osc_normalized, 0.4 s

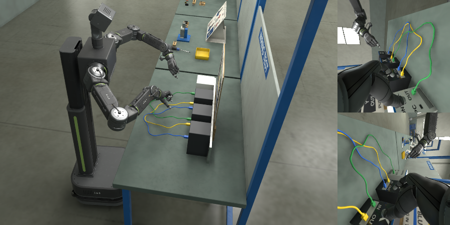R 493 -114 184, 67 -6 -74, 9 100 0, 37, tips 13 5 105, 12 73 106, 5 37 62, -8 34 55, -18 33 50. L 529 232 182, 66 -9 -74, 14 99 0, 36, tips 12 -6 104, 13 -73 105, 5 -36 62, -8 -34 55, -18 -33 50. Base. Camera 492 -1632 1329, 0 78 -62, 100 4 5

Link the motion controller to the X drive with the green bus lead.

done
